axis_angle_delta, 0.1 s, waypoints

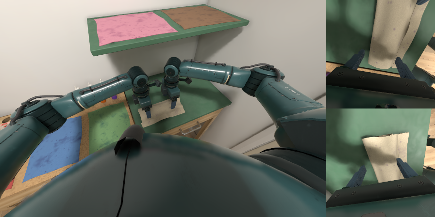R 474 -135 845, 3 3 -100, -98 -18 -3, 88. L 446 -3 843, 3 -2 -100, -99 -17 -2, 88. Base. Head -13 54. Camera 100 -16 1308, 57 -13 -81, -22 -97 0

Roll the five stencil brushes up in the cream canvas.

right position: 0.0 0.0 -1.3; rotation: -0.24 0.97 0.00 1.1
left position: 0.1 0.0 -1.2; rotation: -0.48 0.76 0.43 0.2
base: 0.0 0.0 0.0
